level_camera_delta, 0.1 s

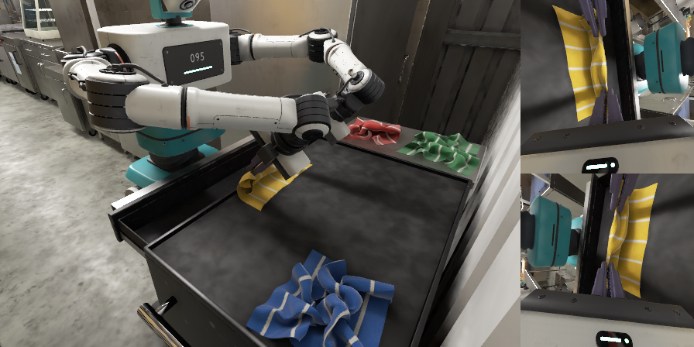R -15 362 602, -38 73 56, 59 66 -46, 4. L 74 365 715, -64 73 24, -59 -66 46, 4. Base. Camera 1382, 0 53 85, 100 0 0

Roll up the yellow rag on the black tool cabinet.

R486499511504500506502 L487499512504500506502
